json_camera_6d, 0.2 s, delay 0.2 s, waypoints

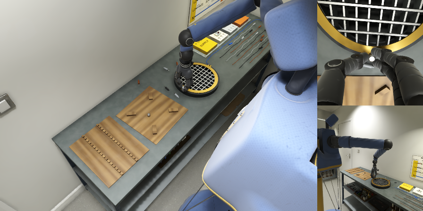R 155 -124 1589, 0 62 78, 74 52 -42, 6, tips 0 -14 176, 15 11 177, -15 17 179. Camera 1233, 0 -62 -79
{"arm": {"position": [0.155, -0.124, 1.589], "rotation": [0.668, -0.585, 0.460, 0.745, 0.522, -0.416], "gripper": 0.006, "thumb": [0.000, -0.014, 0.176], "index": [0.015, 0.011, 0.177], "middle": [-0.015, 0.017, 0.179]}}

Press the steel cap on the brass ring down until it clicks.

{"arm": {"position": [0.154, -0.124, 1.588], "rotation": [0.668, -0.588, 0.455, 0.744, 0.525, -0.413], "gripper": 0.017, "thumb": [0.000, -0.022, 0.176], "index": [0.015, 0.019, 0.177], "middle": [-0.015, 0.024, 0.179]}}
